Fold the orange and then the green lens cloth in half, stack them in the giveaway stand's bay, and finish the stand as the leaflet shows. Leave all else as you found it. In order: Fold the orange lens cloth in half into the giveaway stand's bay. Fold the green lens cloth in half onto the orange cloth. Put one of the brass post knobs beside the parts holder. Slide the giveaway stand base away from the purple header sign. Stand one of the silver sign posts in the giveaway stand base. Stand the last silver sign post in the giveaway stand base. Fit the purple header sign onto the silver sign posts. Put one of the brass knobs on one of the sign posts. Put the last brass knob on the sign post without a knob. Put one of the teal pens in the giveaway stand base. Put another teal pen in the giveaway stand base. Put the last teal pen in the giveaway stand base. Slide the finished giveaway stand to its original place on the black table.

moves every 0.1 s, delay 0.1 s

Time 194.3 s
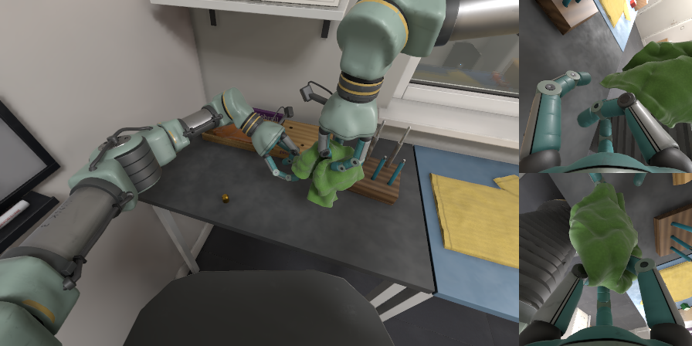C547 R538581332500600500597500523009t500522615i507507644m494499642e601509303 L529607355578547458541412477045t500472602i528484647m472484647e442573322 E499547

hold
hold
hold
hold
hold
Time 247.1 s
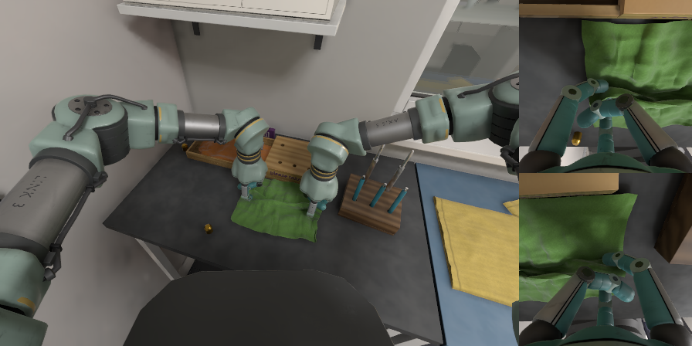C547 R537636342500600501562500422014t500528601i506501644m490505647e593541317 L494637357500600500598500520014t500472601i506499645m490495647e435556325 E499547

R499489498 L499487498t500500501
R499484497t500500501 L499482497
R499479496 L499477496t500500502
R499475495 L499473495
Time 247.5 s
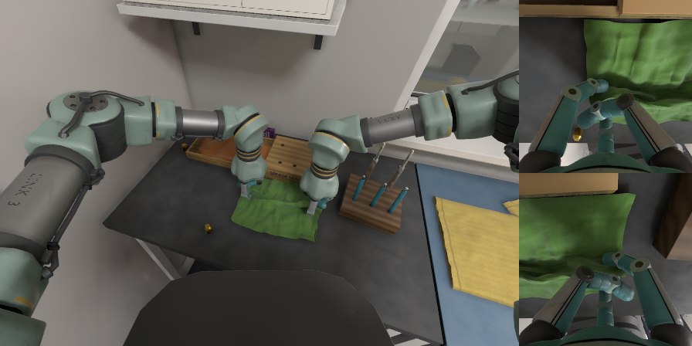C547 R537633342500600501562501422014t500528602i506501644m490505647e593539316 L494634356500600501598500520014t500472601i506499645m491495647e434553325 E499547

R498471494t500500499 L498470495
R498471494t500500498 L498470494
R498475495 L498475495t500500498
R498482496e498488498 L498482495
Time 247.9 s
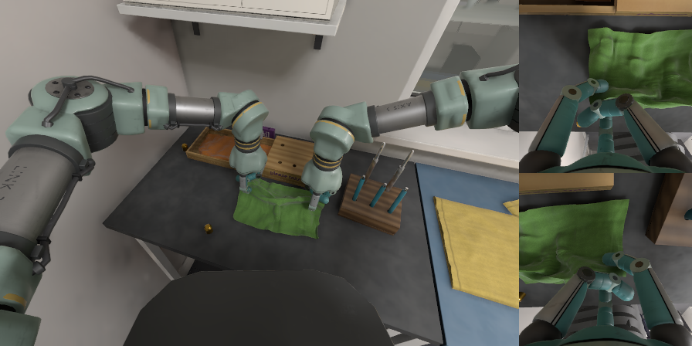C547 R537625340500600501562501422014t500528601i506501644m490505647e594534315 L494625355500600501598500520014t500472603i506499645m491495647e432547325 E499547

Rt500500501
R499495498
Rt500500502 Lt500500501
hold
